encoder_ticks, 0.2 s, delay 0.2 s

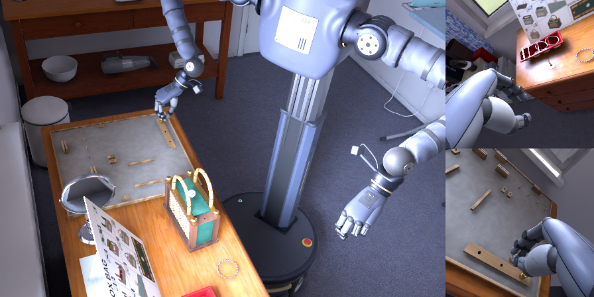R joints 9 78 -80 123 -16 -63 125, 270 -383 100, 1 -1 -100, 86 -51 1, 0, tips 15 41 124, 23 55 126, 6 53 125, -10 41 57, -22 41 51. L joints 0 88 -23 112 63 -34 24, 461 420 272, 0 0 -100, -98 17 0, 21, tips 15 -29 125, 24 -65 125, 6 -65 125, -10 -40 66, -21 -39 59. Torso joints 899. Base. Camera 1312 550 1202, -63 -40 -67, -60 79 9
2155,2938,1137,3445,1867,1326,3468,0,15,41,124,23,55,126,6,53,125,-10,41,57,-22,41,51,2044,3048,1788,3321,2770,1662,2325,21,15,-29,125,24,-65,125,6,-65,125,-10,-40,66,-21,-39,59,899,0,0,2048

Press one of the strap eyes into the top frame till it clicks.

2232,2958,1208,3614,2025,1198,3328,0,16,52,120,23,50,124,6,48,123,-10,42,56,-21,41,51,2045,3048,1788,3321,2770,1661,2325,21,15,-29,125,24,-65,125,6,-65,125,-10,-40,65,-21,-39,59,899,0,0,2048
